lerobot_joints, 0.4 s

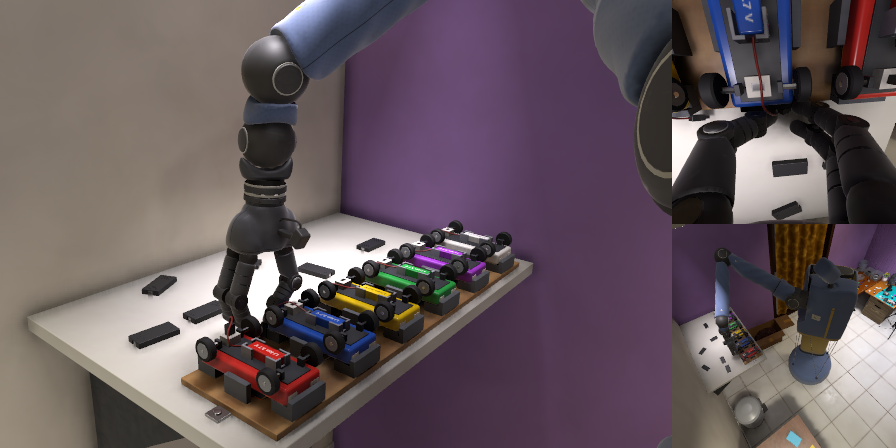R joints 5 119 -35 123 -47 11 74, 436 -665 832, 4 6 -100, 73 68 7, 17, tips 0 -20 176, 15 19 178, -15 19 177. Torso joints 588. Base. Camera 356 109 1231, -4 -95 -31, -100 3 3
{"j1.pos": 5.1, "j2.pos": 119.1, "j3.pos": -34.8, "j4.pos": 123.3, "j5.pos": -47.2, "j6.pos": 11.5, "j7.pos": 73.9, "grip.pos": 11, "thumb_x.pos": 0.0, "thumb_y.pos": -20.0, "thumb_z.pos": 175.9, "index_x.pos": 15.2, "index_y.pos": 19.3, "index_z.pos": 177.5, "middle_x.pos": -15.2, "middle_y.pos": 19.1, "middle_z.pos": 177.2, "t1.pos": 587.7, "forward.pos": 0.0, "left.pos": 0.0, "turn_left.pos": 0.0}

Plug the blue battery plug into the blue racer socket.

{"j1.pos": 0.5, "j2.pos": 119.1, "j3.pos": -29.2, "j4.pos": 123.7, "j5.pos": -51.5, "j6.pos": 9.8, "j7.pos": 76.2, "grip.pos": 10, "thumb_x.pos": 0.0, "thumb_y.pos": -16.9, "thumb_z.pos": 175.1, "index_x.pos": 15.2, "index_y.pos": 17.2, "index_z.pos": 176.5, "middle_x.pos": -15.2, "middle_y.pos": 18.1, "middle_z.pos": 176.6, "t1.pos": 587.7, "forward.pos": 0.1, "left.pos": 0.0, "turn_left.pos": 0.0}
